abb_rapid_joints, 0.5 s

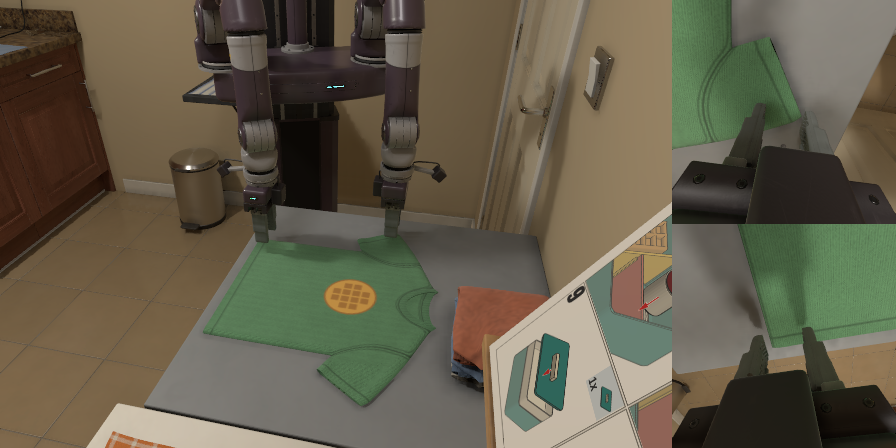R joints -11 47 30 95 0 9 -57, 407 -121 840, -1 0 -100, 93 -36 0, 40. L joints -5 47 32 90 0 12 -107, 425 158 838, -1 0 -100, -93 36 1, 40. Torso joints 792. Base. Camera 1300 -109 1424, -83 13 -54, 15 99 1
T_ROB_R: MoveAbsJ [-11.1,47.0,29.6,95.0,-0.3,8.6,-57.4], vmax, fine, tool0;
T_ROB_R: g_MoveTo 40.0;
T_ROB_L: MoveAbsJ [-4.9,47.0,31.6,90.1,0.3,11.7,-106.8], vmax, fine, tool0;
T_ROB_L: g_MoveTo 40.0;
Set_torso [791.7];
Set_base [0.0,0.0,0.0];

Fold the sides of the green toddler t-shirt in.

T_ROB_R: MoveAbsJ [-10.7,49.3,29.5,93.0,-0.4,8.4,-57.7], vmax, fine, tool0;
T_ROB_L: MoveAbsJ [-4.3,49.8,30.9,87.3,0.3,12.3,-107.3], vmax, fine, tool0;
